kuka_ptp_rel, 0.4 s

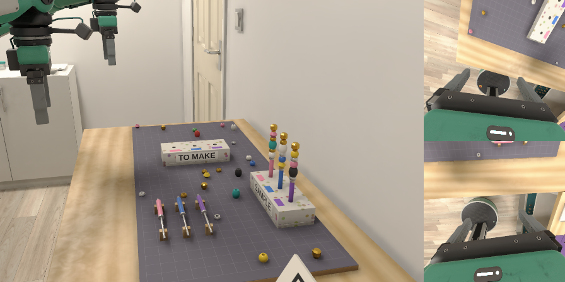R joints 131 66 -108 123 -66 98 -123, 431 -310 252, 0 0 -100, 0 -100 0, 110. L joints 114 26 -94 87 -69 98 -118, 601 97 284, 0 0 -100, 0 -100 0, 110. Torso joints 550. Base. Camera 490 -1081 450, 33 88 -35, 94 -35 0

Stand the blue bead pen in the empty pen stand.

R: PTP_REL {A1 0.17, A2 0.11, A3 0.08, A4 0.26, A5 0.10, A6 0.07, A7 0.18}
L: PTP_REL {A1 0.12, A2 0.16, A3 0.06, A4 0.36, A5 0.05, A6 -0.01, A7 0.21}
SET_base({forward 75.4, left -79.2, turn_left -4.84})
